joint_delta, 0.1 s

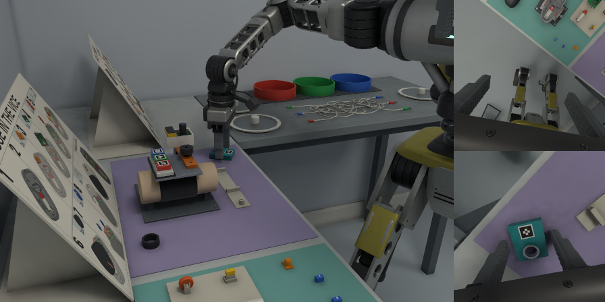R joints 81 108 -106 118 -100 67 67, 239 -477 22, 0 0 -100, 82 58 0, 62. L joints 142 32 -109 94 -47 98 -122, 382 130 391, 0 0 -100, 0 -100 0, 110. Torso joints 340. Base. Camera 888 267 454, -61 -68 -41, -74 67 -1

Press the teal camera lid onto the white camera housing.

R495495492496494486503500 B500500500
